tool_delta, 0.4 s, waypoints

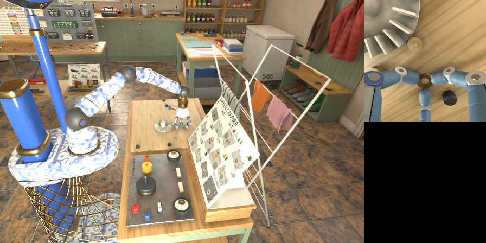R 27 829 1177, 0 100 0, 83 0 56, 21, tips 0 -19 132, 16 9 132, -16 9 132. Base. Camera 837, 2 56 83, 100 -4 0

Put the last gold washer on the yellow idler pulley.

R498496480500500500485t500503499i496497498m504498498 B500500500
